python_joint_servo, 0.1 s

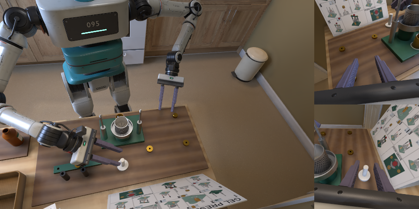R joints 45 40 -51 94 -99 48 -29, 574 -68 116, 39 71 -59, 88 -48 0, 44. L joints -13 82 -22 133 -155 24 43, 427 236 91, 67 -43 -61, -53 -85 0, 51. Torso joints 382. Base. Camera 840 -124 860, -48 35 -81, 44 89 12
right.servo_j([0.792, 0.706, -0.899, 1.641, -1.723, 0.831, -0.503])
right.gripper.move(0.044)
left.servo_j([-0.221, 1.432, -0.382, 2.329, -2.712, 0.420, 0.748])
left.gripper.move(0.051)
torso.move(0.382)
base.move(0.000, 0.000, 0.000)

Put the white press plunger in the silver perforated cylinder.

right.servo_j([0.791, 0.700, -0.900, 1.631, -1.716, 0.830, -0.521])
left.servo_j([-0.348, 1.493, -0.295, 2.295, -2.817, 0.354, 0.882])
left.gripper.move(0.050)
